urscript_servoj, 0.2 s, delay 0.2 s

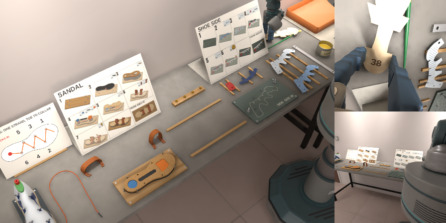R joints -7 76 55 0 60 -82, 689 78 23, -20 -2 -98, -98 2 20, 58. Torso joints 301. Base. Camera -790 1167 1354, 63 -20 -75, -31 -95 0
servoj([-0.1158, 1.3253, 0.9676, 0.0048, 1.0489, -1.4396])
rq_move(90)
set_torso([0.301])
set_base([0.000, 0.000, 0.0000])

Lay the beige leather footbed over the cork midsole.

servoj([-0.1221, 1.2944, 1.0534, -0.0175, 0.9451, -1.4203])
rq_move(93)
set_base([0.000, 0.000, -0.0001])
